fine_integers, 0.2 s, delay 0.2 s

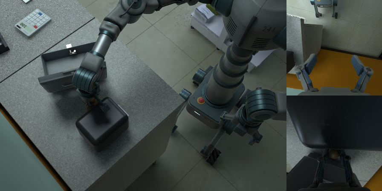R 644 -348 83, -8 -11 -99, 99 -12 -6, 29. L 496 163 257, 0 0 -100, 0 100 0, 96. Base. Camera 947 103 1199, -36 -24 -90, -60 80 2
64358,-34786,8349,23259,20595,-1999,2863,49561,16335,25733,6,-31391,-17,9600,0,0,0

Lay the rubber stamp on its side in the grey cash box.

64533,-34542,16694,23308,20555,-2003,0,49533,16356,25742,6,-31397,-8,9600,6,-1,-1
